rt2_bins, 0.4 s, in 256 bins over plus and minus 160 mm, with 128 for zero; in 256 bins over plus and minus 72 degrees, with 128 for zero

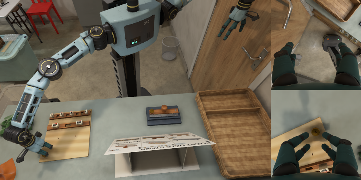R 287 -739 42, 0 1 -100, -77 -64 0, 33, tips 19 -25 131, 19 24 131, -19 24 131, -19 -24 131. L 402 410 348, 0 0 -100, 0 -100 0, 112, tips 19 66 131, 19 -66 131, -19 -66 131, -19 66 131. Base. Camera 775 -439 863, -53 30 -80, 55 84 -5

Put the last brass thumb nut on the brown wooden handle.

0 128 128 118 128 128 128 174 128 127 128 128 130 128 128 130 128 128 126 128 128 128 128 128 128 128 0 128 128 128 128 128 128 128 128 128 128 128 128 128 128 128
